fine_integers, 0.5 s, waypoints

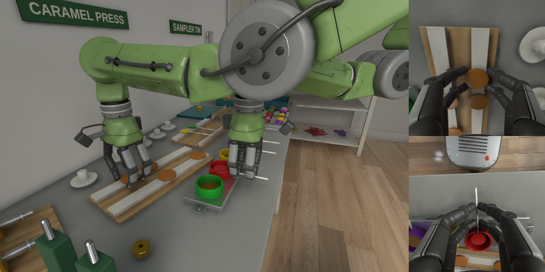R 371 59 29, 0 0 -100, -11 99 0, 1, tips 18 -9 147, 18 8 148, -18 9 147, -18 -8 147. L 605 196 24, 0 0 -100, 99 -11 0, 33, tips 18 24 146, 18 -25 146, -18 -25 146, -18 25 146. Base. Camera 226 461 298, 49 -78 -39, -85 -52 -3
37141,5919,2864,-1693,31367,-54,71,1846,-853,14679,1842,819,14767,-1842,922,14680,-1842,-783,14686,60473,19603,2396,23436,20913,-41,3311,1846,2447,14617,1842,-2464,14625,-1842,-2476,14620,-1842,2485,14629,0,0,0

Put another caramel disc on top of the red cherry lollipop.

37344,5802,4559,-1694,31347,-43,1372,1846,-1585,14681,1842,1693,14775,-1842,1652,14680,-1842,-1518,14700,60399,19512,3959,23436,20910,-16,1533,1846,2127,14514,1842,-2064,14525,-1842,-2076,14520,-1842,1950,14529,-2,-5,1
